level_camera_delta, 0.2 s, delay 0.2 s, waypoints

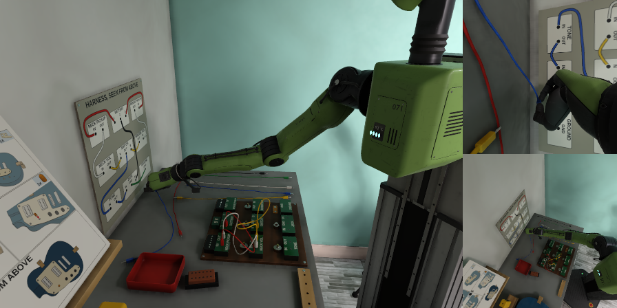R -311 565 1017, -45 64 62, -85 -11 -51, 0, tips 17 35 106, 19 55 108, 7 44 67, -10 42 59. Base. Camera 1412, -1 38 92, 100 2 0

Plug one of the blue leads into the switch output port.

R500492500500500500500t500502499i500497498m500500500r500500500 B500500500
